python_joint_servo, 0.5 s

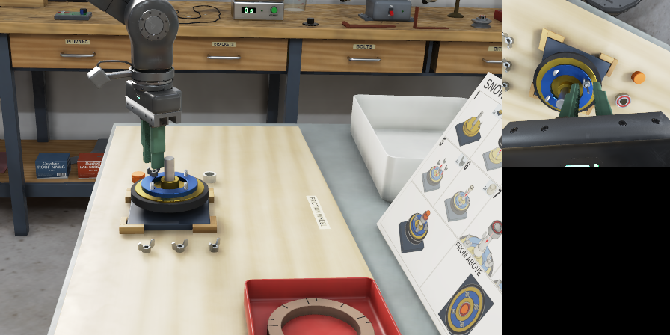R joints -12 29 94 0 56 163, 503 25 99, 0 1 -100, -48 88 1, 20. Torso joints 436. Base. Camera 581 -1016 500, 7 93 -37, 100 -7 4
arm.servo_j([-0.201, 0.514, 1.649, 0.007, 0.980, 2.837])
arm.gripper.move(0.020)
torso.move(0.436)
base.move(0.000, 0.000, 0.000)

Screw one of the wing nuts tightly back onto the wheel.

arm.servo_j([-0.203, 0.513, 1.645, 0.001, 0.988, 1.864])
